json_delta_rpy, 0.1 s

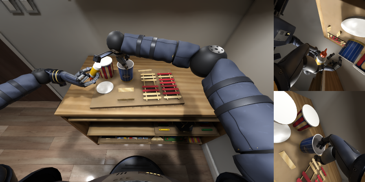R 618 79 164, 14 -31 -94, 91 41 0, 30, tips 15 24 124, 24 69 125, 6 69 125, -10 40 66, -22 39 60. L 522 226 193, 64 -75 16, 66 65 38, 29, tips 15 -23 125, 24 -67 125, 6 -69 126, -10 -43 55, -22 -42 50. Base. Head 1 50. Camera 127 2 521, 64 1 -77, 2 -100 0

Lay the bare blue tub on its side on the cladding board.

{"right": {"position": {"x": 0.7, "y": -1.9, "z": -5.6}}, "left": {"grip": 0.15}}
